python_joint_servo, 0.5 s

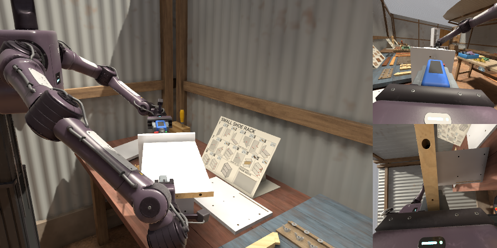R joints 57 61 -101 36 -28 113 113, 450 -446 318, 13 99 1, 0 1 -100, 16. L joints 60 38 -97 74 7 60 -119, 513 -8 326, -9 -100 3, -100 9 -1, 42. Torso joints 870. Base. Camera 346 -1115 711, 23 92 -31, 97 -24 1
right.servo_j([0.998, 1.072, -1.754, 0.635, -0.480, 1.970, 1.964])
right.gripper.move(0.016)
left.servo_j([1.039, 0.661, -1.688, 1.287, 0.128, 1.040, -2.080])
left.gripper.move(0.042)
torso.move(0.870)
base.move(0.000, 0.000, 0.000)

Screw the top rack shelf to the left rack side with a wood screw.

right.servo_j([1.033, 1.071, -1.791, 0.686, -0.459, 1.940, 1.967])
right.gripper.move(0.000)
left.servo_j([1.043, 0.647, -1.693, 1.316, 0.125, 0.987, -2.083])
left.gripper.move(0.032)
base.move(0.000, 0.000, 0.001)
